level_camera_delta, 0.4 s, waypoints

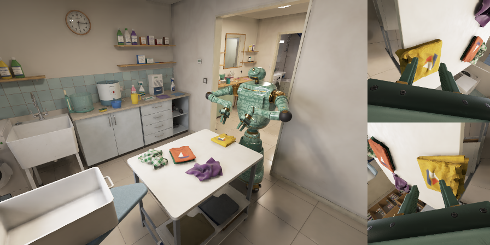R 383 685 1580, -36 73 -59, 58 67 47, 44. L 511 691 1428, -57 78 -26, -70 -63 -35, 44. Base. Camera 1637, -1 40 92, 100 2 0

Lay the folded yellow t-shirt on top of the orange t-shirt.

R490507521519496510500 L500500500 B500500500
